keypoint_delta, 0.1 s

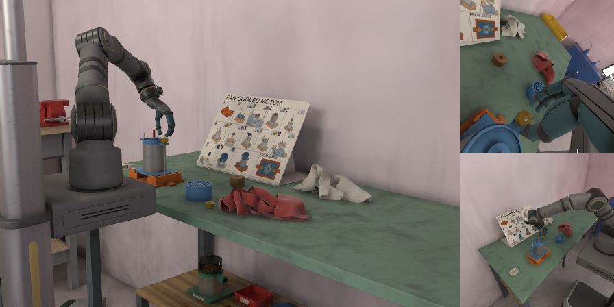R -211 291 1774, 0 100 0, 73 0 -69, 30, tips 12 18 105, 20 60 106, 5 61 105. Base. Camera 463, 0 20 98, 100 -1 0

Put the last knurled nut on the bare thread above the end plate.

R504491500495499503505499496t500496500i500505500m500504500 B500500500
